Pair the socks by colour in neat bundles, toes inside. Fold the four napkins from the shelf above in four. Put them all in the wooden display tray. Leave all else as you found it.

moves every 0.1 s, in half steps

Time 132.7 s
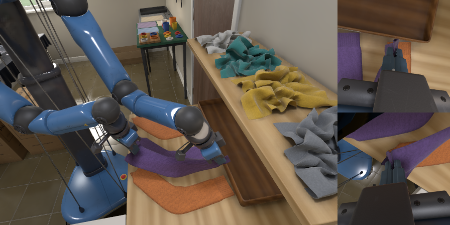C541 R456636358513598516579500438005e372598366 L531636343546589506514500401005e449596396

B460518499
B467515499
B476511500
L501502494 B485507500
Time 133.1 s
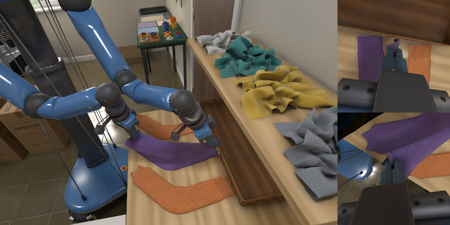C541 R453636375513598516579500438005e370598383 L529635360546588506514499401005e446596412

B494502500
hold
hold
hold
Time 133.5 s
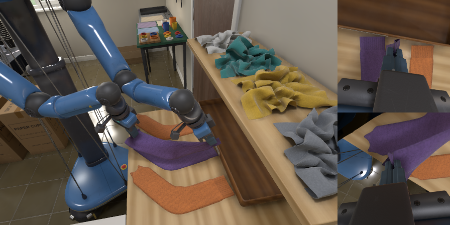C541 R453636376513598516579500438005e369598384 L528636360546588506514500401005e446596413

hold
hold
hold
hold
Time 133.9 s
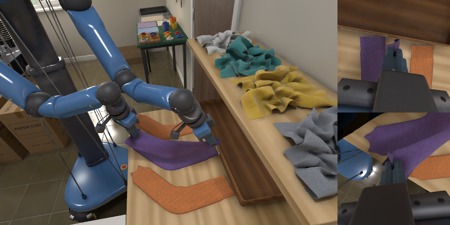C541 R453636376513598516579500438005e369598384 L528635361546589506514500401005e446596413

hold
hold
hold
hold
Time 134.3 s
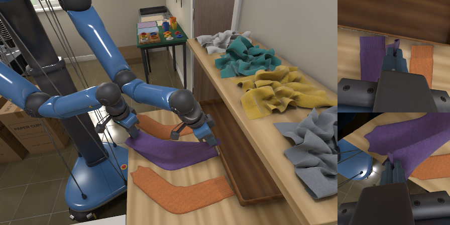C541 R453636376513598516579500438005e369598384 L528636361546589506514500401005e446596413

R503512490 L495510495
R509526481 L492524487
R510530475 L490528484
R509528477 L490528486500500498500
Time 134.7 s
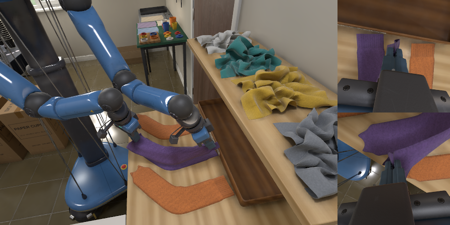C541 R454641373513598516579500438005e370597383 L527640359546588506514500401005e445596413

R505530493 L495528495
R503530507 L499530506
R502530512 L500530514
R502530514 L502530514
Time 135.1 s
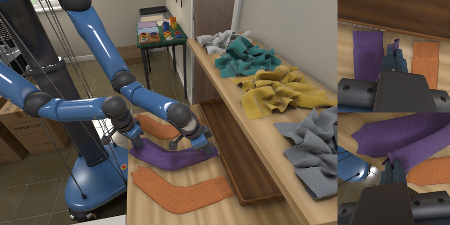C541 R455647372513598516579500438005e371596383 L526646359547588507514500401005e444597413

R501532520 L503530519
R502532525 L504532525
R504532527 L504534529
R506532529 L504532529
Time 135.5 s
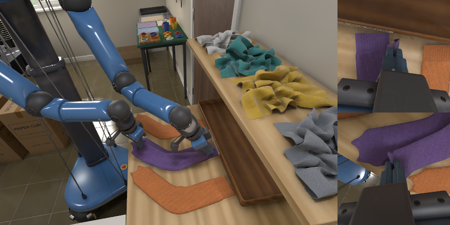C541 R456655377513598516579500438005e370597385 L527654364547588506514500401005e443600417

R506528531 L506528529
R504524529 L506524529
R504524529 L504522529
R504522527 L504522527
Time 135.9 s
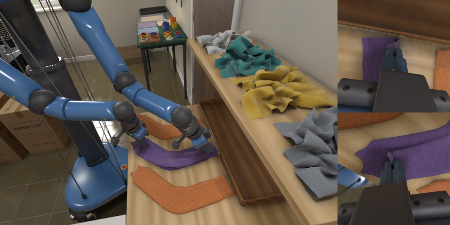C541 R457660383513598516579500438005e371597388 L528659370547588506514500401005e442602421

R503518521 L503518521
R502514514 L502514514
R503510510 L502512512
R503510508 L501510510
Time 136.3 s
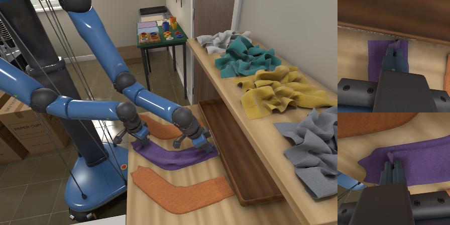C541 R458665388513598516579500438005e372597389 L529664374547588506514500401005e442603423

R501506506 L499506506
L500502502
R498500500
hold
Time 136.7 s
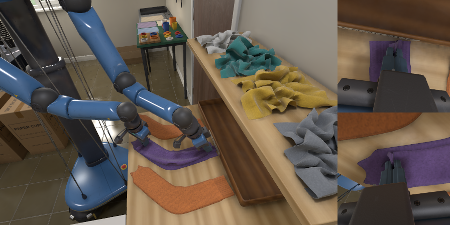C541 R458665389513598516579500438005e372596390 L529665375547588506514500401005e442603423

hold
R495502503500500500510 L500502500500500500511
R493502507500500500521 L500504500500500500521
R491502507
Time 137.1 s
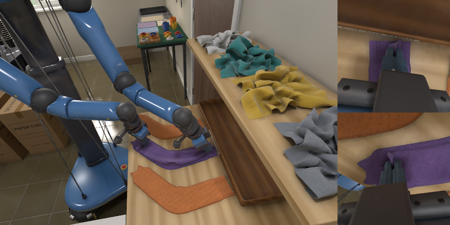C541 R457666389513598516579500438005e371597390 L529665375547588506514500401005e442603423

R491500507500500500531 L500500500500500500531
R491500507
R491500507500500500513 L500500500500500500514
R491500507
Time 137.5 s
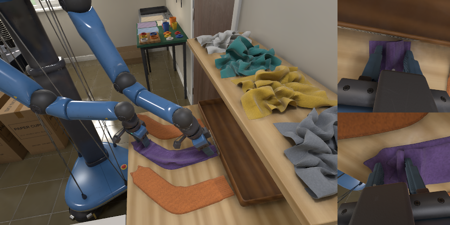C541 R455666391513598516579500438046e369599391 L529665375547588506514500401046e442603423

R493500507500500500510 L500498500500500500511
R491500507
R491500507
hold
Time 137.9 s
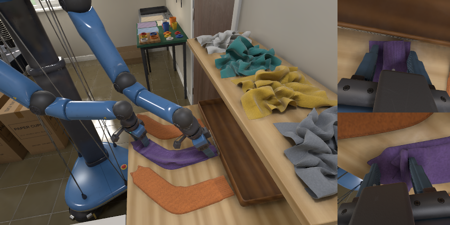C541 R453666392513598516579500438056e367601392 L529665375547588506514500401057e442603423

hold
R500498500
hold
R500500500 L498498502
R500504500 L496484501
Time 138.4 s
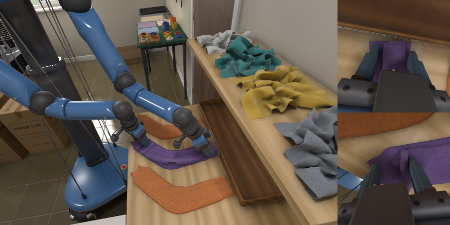C541 R453666392513598516579500438056e366601392 L529665375547588506514500401057e442603423

R500506500500500500493 L494468499
R500504498 L494460497
R502502498500500500486 L496462501500502502497
R505502497 L494472511502510502500
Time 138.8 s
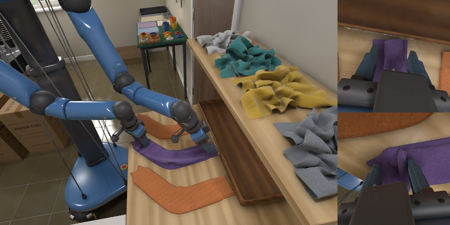C541 R454666392514598516579499438044e367601392 L528656375546588505512500401057e441604424

R505502497502500502484 L493484523501520504500
R503502496 L490488529501526506500
R500502498500500500493 L490488529501526504497
R502502498 L490488527501524504500
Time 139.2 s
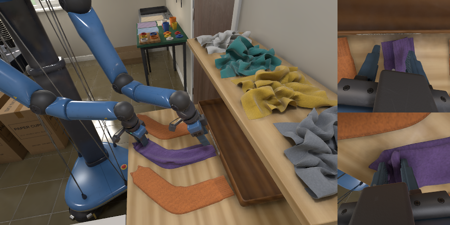C541 R455666391513598516579500438028e368600391 L526654381544590498495501400051e437608430

R502502498500500500493 L490488527501524506500
R503502496 L490488527501526506500
R505502497500500500493 L490490529501526504497
R505502497 L490488529501526504500
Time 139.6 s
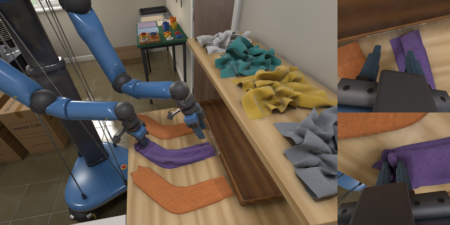C541 R456666390513598516579499438014e369599391 L524651387539591491476501403048e435610436

R503502496500500502493 L490488529501524506500
R505502497500500500493 L490488527501524506500
L490490527501526506496
L490488529501526504500
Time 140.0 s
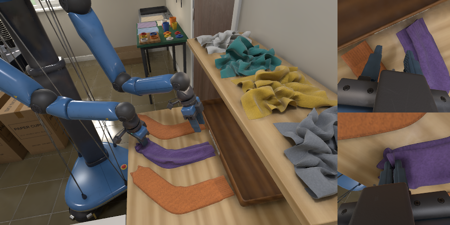C541 R456666390513598516579499438007e370598390 L521648393533593484457500410044e434612440

R500502500 L490488527501524504500
L494494515501514504500
hold
hold
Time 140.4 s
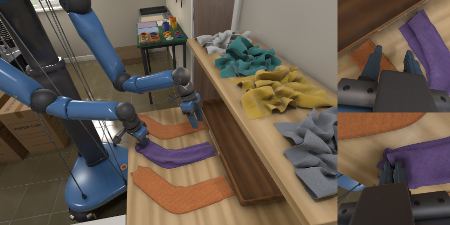C541 R456666390513598516579499438007e370598390 L520647397529594481447500415044e434612441

hold
R500502502 L498500502 B501500501
R497502506 L497500504 B503499501
R495502509 L497500506 B505498502
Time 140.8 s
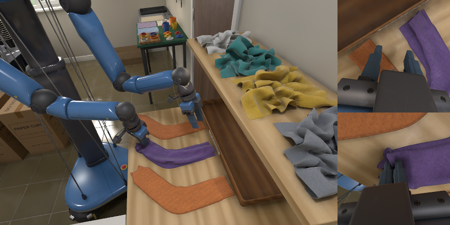C541 R456666390513598516579499438007e370598390 L520647397529594482447500415044e433612441

R494502511 L495500507500502500500 B508497503
R492502513502502502500 L493500509 B510496504
R492502515 L492500511500502500500 B511496505
R491502517500502500500 L492500513 B512496505
